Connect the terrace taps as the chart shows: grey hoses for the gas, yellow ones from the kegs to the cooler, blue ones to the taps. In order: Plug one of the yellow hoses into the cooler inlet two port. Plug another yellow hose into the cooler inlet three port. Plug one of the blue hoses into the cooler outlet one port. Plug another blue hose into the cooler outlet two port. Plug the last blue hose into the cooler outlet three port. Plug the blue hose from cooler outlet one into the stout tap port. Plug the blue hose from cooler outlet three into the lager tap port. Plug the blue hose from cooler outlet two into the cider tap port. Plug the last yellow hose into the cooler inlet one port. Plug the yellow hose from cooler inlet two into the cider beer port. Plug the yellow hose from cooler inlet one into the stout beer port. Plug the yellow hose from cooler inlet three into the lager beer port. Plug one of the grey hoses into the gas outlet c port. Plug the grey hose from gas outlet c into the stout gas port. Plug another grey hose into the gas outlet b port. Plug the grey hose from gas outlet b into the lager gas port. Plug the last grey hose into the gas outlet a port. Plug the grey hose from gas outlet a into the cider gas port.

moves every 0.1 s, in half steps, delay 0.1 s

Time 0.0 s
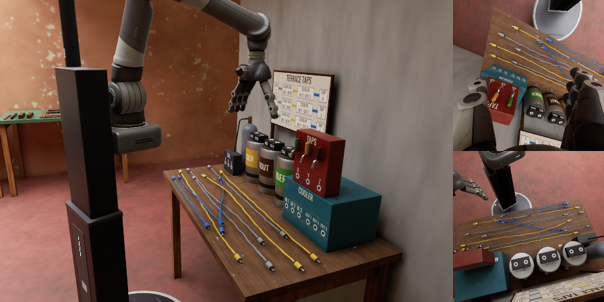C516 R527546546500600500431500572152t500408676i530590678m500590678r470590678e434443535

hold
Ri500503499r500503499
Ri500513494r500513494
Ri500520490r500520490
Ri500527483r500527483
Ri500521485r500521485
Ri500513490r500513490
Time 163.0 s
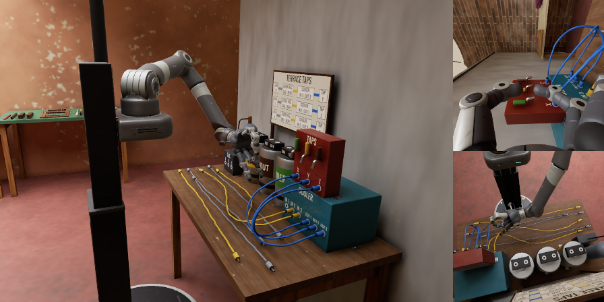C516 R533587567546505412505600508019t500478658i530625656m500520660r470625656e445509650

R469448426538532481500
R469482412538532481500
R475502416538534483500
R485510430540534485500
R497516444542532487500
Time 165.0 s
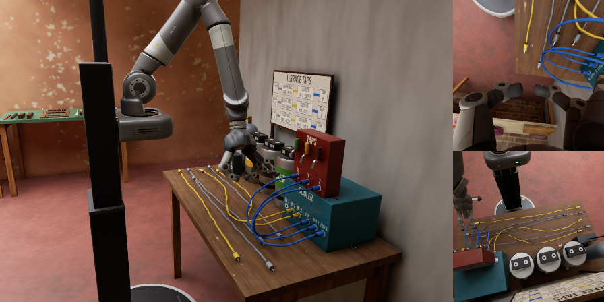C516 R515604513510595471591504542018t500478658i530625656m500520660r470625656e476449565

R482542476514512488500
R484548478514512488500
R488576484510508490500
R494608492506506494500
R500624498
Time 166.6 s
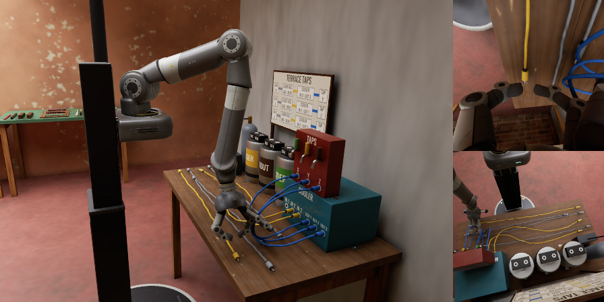C516 R511656507517597480594490531018t500478658i530625657m500520660r470625656e508492538

R500526502500500502500
R498544502500500504500
R496558504500500504500
R498554502
R498544502498500502500
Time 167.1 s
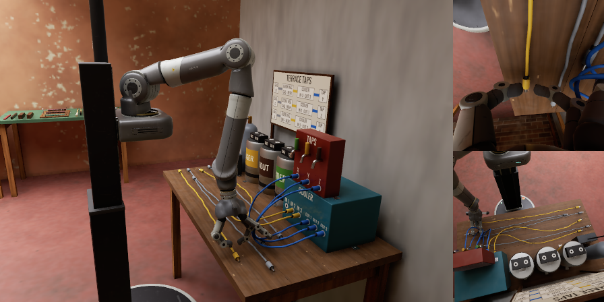C516 R511665508515597481595492531018t500478658i530625657m500520660r470625656e511501538

R498534502
R498526502
R498518500i500491508
Ri500489510
Ri500491508
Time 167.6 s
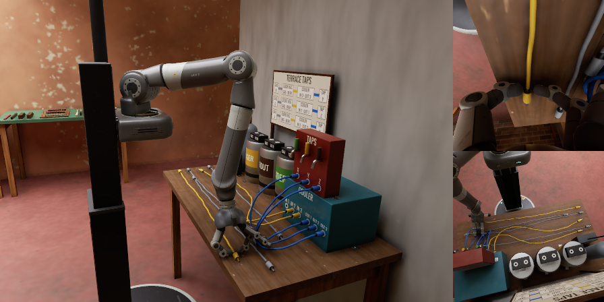C516 R511673508515597481595491530018t500478657i530629653m500520660r470625656e513509537

Ri500492508
Ri500491508
Ri500491508
R498504500t500500501i500491508
hold
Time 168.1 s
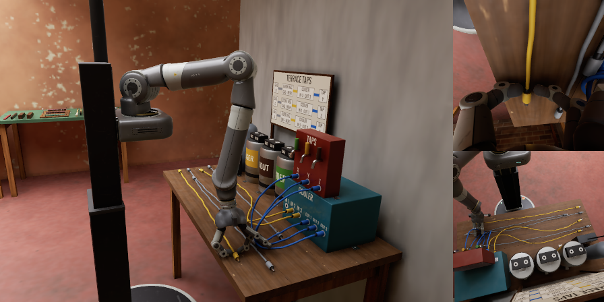C516 R511673508515597481595491530018t500478657i530626656m500520660r470625656e513509538

Ri500491508
Ri500490508
Rt500504501i500494505m500496501
Rt500505500i500498502m500495500
Ri500499501m500495500
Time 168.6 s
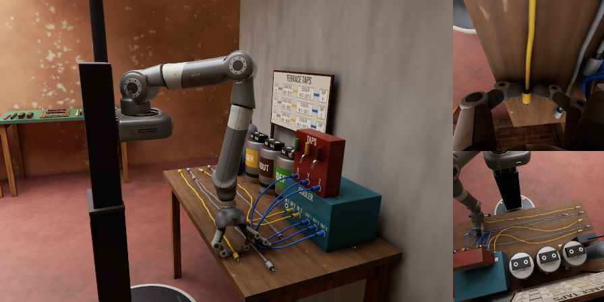C516 R511673508515597481595491530017t500479658i530626656m500519660r470625656e513509538

Rt500504500m500495500
Rm500495500
Rt500503500m500495500
Rt500505497i500496504m500490494r500497503
Rt500512493i500493507m500480487r500493506
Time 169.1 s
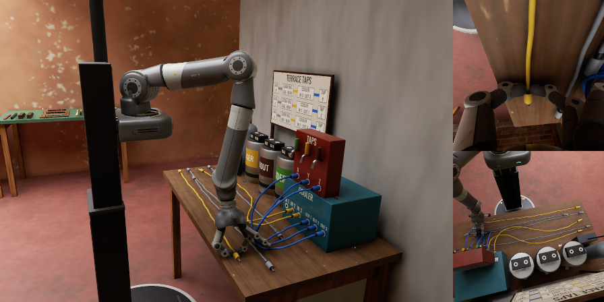C516 R511673508515597481595491530004t500484658i530627655m500511661r470625656e513509538

Rt500518489i500490509m500473480r500493506
Ri500491508m500475482r500492506
Rm500476483r500492506
Rt500515491i500490509r500492506
Rr500492505
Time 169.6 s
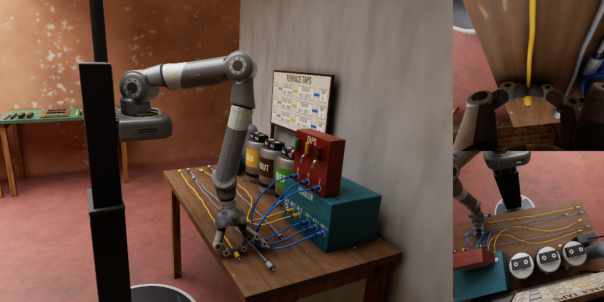C516 R511673508516597481595491531000t500488656i530625657m500507658r470615665e513509537

Rm500476483r500492505
R494502498t500515491r500492505
R494490498r500492505
R496474498r500493504
R496454500i500491508m500475483r500496502
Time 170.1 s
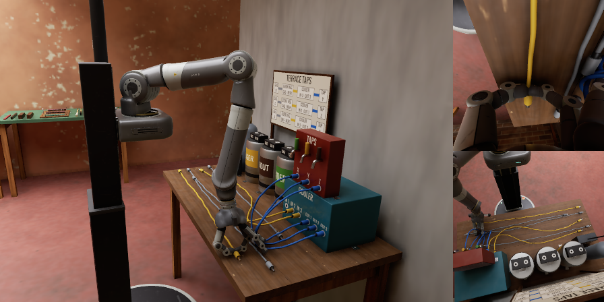C516 R511671508515597481595491530000t500489656i530623659m500507658r470601674e512506538

R498440500i500491507
R500446500i500490508r500498500
R498462500t500516490i500491506m500475482r500498501
R498480500r500497501
Rr500497501
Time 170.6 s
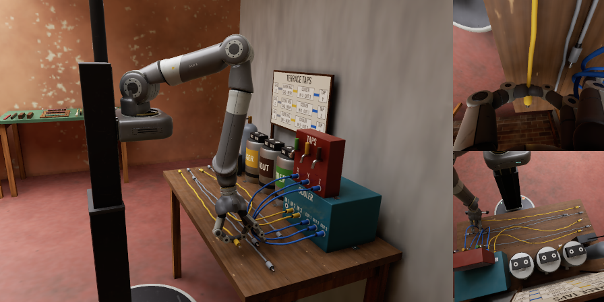C516 R511659508514597480595492531000t500489656i530612667m500507659r470597675e509495540

Ri500492505
hold
Ri500492505
Ri500492505
hold
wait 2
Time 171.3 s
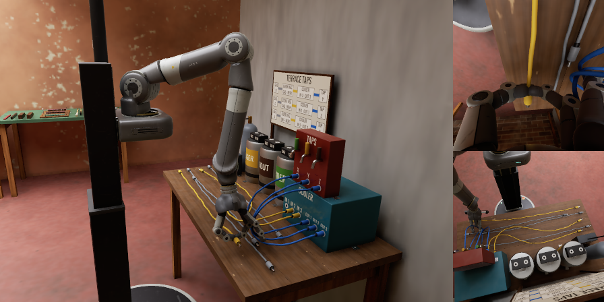C516 R511658508514597480595493531000t500489656i530609669m500507659r470594676e509494540

hold
Rm500474481
hold
hold
hold
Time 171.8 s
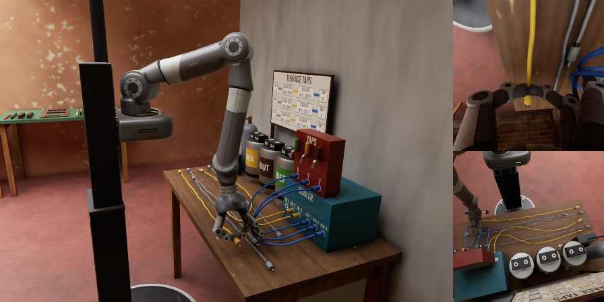C516 R511658508514597480595492531000t500489657i530609669m500507659r470594676e509494540

hold
hold
hold
hold
hold
hold
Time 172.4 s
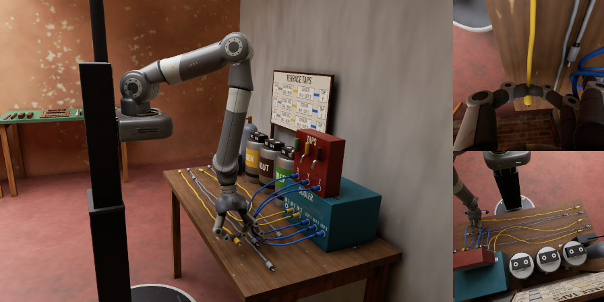C516 R511658508514597480595492531000t500489657i530609669m500507659r470594676e509494540

hold
R498480500
R498458500
R498426500
R500400498
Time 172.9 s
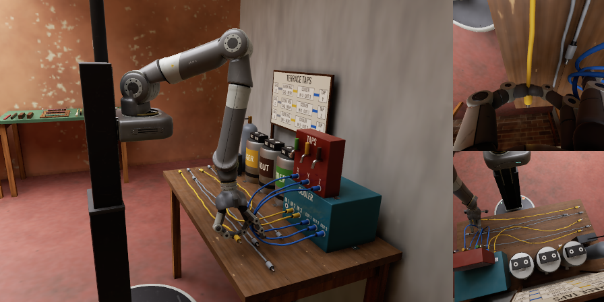C516 R511654508514597480595493531000t500489657i530607670m500507659r470594676e508490541

R502384500t500515491i500497501m500476484
R500378500t500516489i500498501m500474481
R502374504500498502500i500497501
R508376508500496502500i500497501
R516408518496488504500i500497501
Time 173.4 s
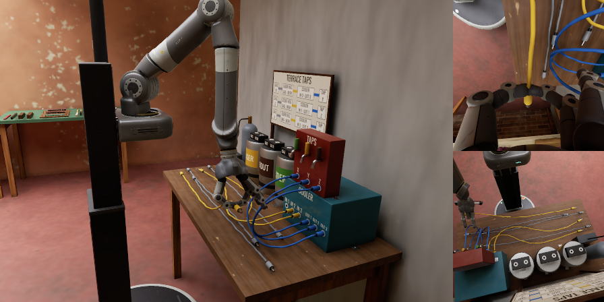C516 R511623508514597480595493532000t500489657i530600674m500507659r470594676e488460544

R522448528494482506500i500496501
R526468534492480506500i500497501
R528470534492478506500t500515490i500497501m500475482
R523476538492476506500t500512493i500496502m500480487r500497501
R523488540492474504500t500509495i500494503m500485491r500495502
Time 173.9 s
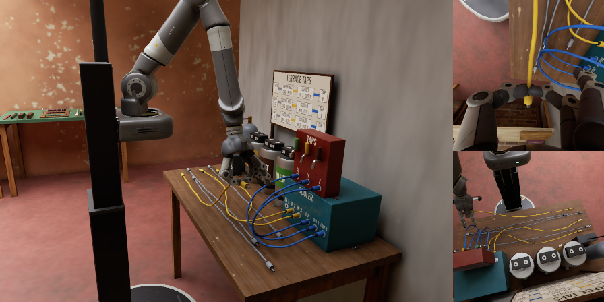C516 R516606515514596477588499547000t500489657i530595676m500507659r470594676e476449556

R525496544492474504500t500507496i500497502m500487493r500497501
R525496544492474506500i500501500r500501500
R519496548492474506500
R513498552494472504500t500509495i500502499m500486491r500503499
R511500554496472504500t500508496i500502499m500487492
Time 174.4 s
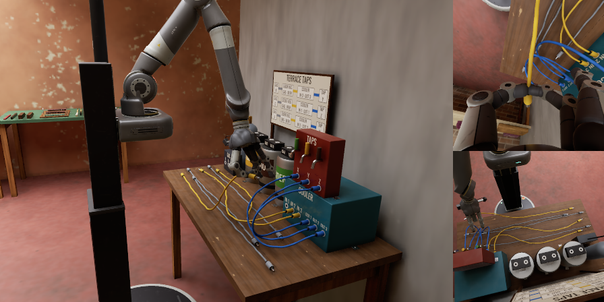C516 R522604528516595473574507567000t500488657i530592678m500507660r470592677e476449570

R509500554496474504500t500509495m500486491
R505502558498472504500t500510494m500483489
R501504562500472504500t500508496m500487492
R499504562500472504500t500509495m500486491
R499506562500472504500t500510494m500483489
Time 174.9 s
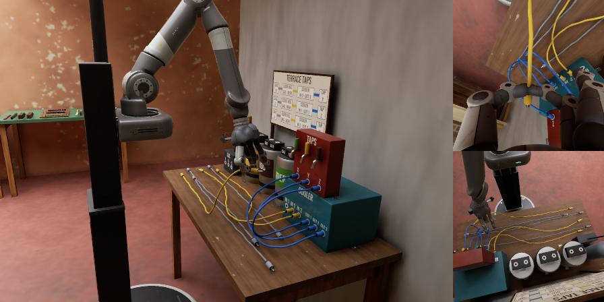C516 R524605543519595475553511584000t500489657i530594677m500507660r470594677e473449579

R501512556500472504500t500512493m500480487
R503520552500474504500t500514491m500478484
R505524548500474504500t500515490m500476482
R505528546500472504500t500517489m500473480
R507536538498472502500
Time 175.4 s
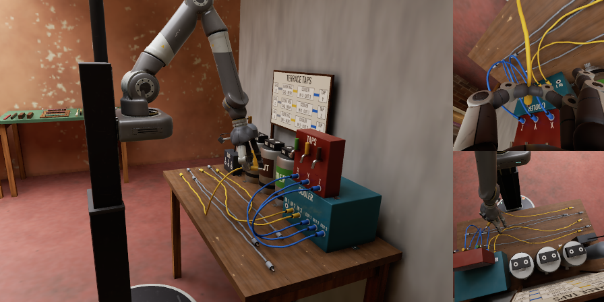C516 R525609559522596480528514595000t500489657i530594677m500507660r470594677e473452585

R514546526496472502500
R518552520496474502500
R518554518496474502500
R518554510496476500500
R518556502496478500500
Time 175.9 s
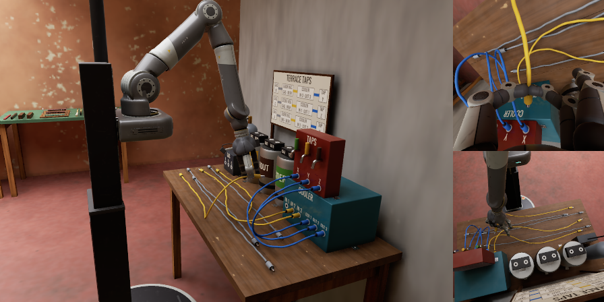C516 R529622567524595482502518598000t500489657i530594677m500507660r470594677e481463596

R522558496496480500500
R522560496496480500500
R520560496494480500500
R520558496494480500500
R522556496496482500500
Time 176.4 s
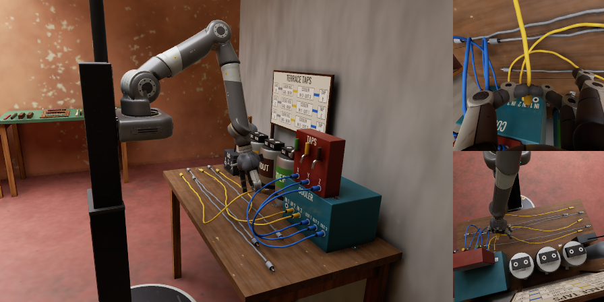C516 R534638566527595483482522596000t500489657i530594677m500507660r470594677e490481606

R524558496496482500500
R538560501494482498500
R552560509496484498500
R550544513498490500500
R540522509
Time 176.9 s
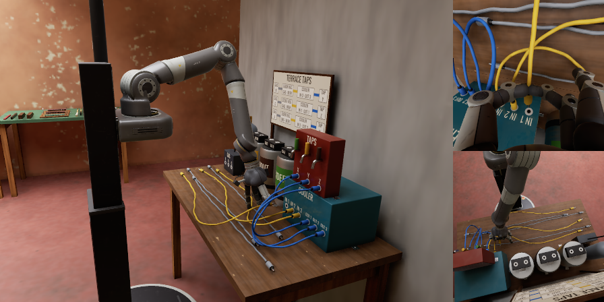C516 R544655567530594483467527590000t500489657i530594677m500507660r470594677e496500611

R522508506t500516490m500474482
R508502502t500513492i500498501m500479486r500498501
Rt500509494i500497501m500484490r500497501
R502500500500498500500t500508495i500498500m500486492r500498501
Ri500501500r500501500
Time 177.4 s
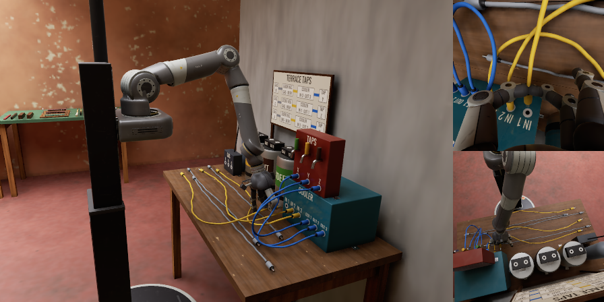C516 R550658568530594483465527590000t500489658i530592677m500507660r470592677e499503608

Ri500502499r500502499
R502500502i500502499
R510498504502500498500t500508495r500501499
R520496508
R522496510502498498500t500510494i500501500m500484490r500501500
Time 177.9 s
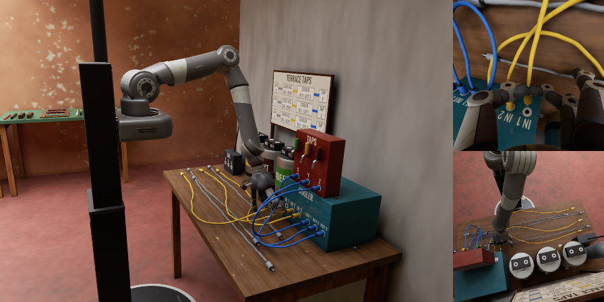C516 R551658569531594484465527590000t500489658i530593677m500507660r470593677e499503609

R522498510t500512493m500481488r500501500
R520502508t500513491m500479485
R522506506t500515490m500476483
R520506504t500516489m500474481
R518500506t500517488m500473479
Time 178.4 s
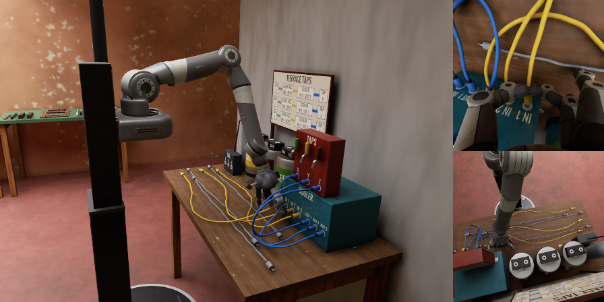C516 R556658571532594484465527590000t500489658i530594677m500507660r470595676e501503606

R510498506m500473480
hold
hold
R514500506
R522498512
